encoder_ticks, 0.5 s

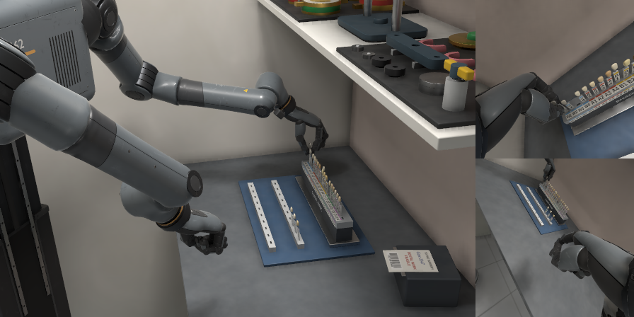R joints 93 47 -120 103 -118 9 -145, 442 -18 157, 1 0 -100, 46 89 0, 0, tips 36 77 95, 30 110 121, 6 41 65, -13 37 59. L joints -12 40 10 88 22 -49 32, 458 613 115, 4 3 -100, -81 -58 -5, 8, tips 24 -40 123, 24 -54 124, 6 -76 125, -15 -76 121. Torso joints 876. Base. Camera 890 -783 804, -38 81 -44, 91 41 -4
3101,2584,682,3223,705,2156,399,0,36,77,95,30,110,121,6,41,65,-13,37,59,1915,2504,2160,3053,2296,1496,2410,8,24,-40,123,24,-54,124,6,-76,125,-15,-76,121,876,0,0,2048

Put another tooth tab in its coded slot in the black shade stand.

3101,2584,682,3223,705,2155,399,0,36,77,95,29,110,121,6,40,65,-13,37,59,1923,2495,2153,3029,2288,1516,2407,0,26,-54,117,23,-41,118,6,-75,125,-16,-76,121,876,0,0,2048
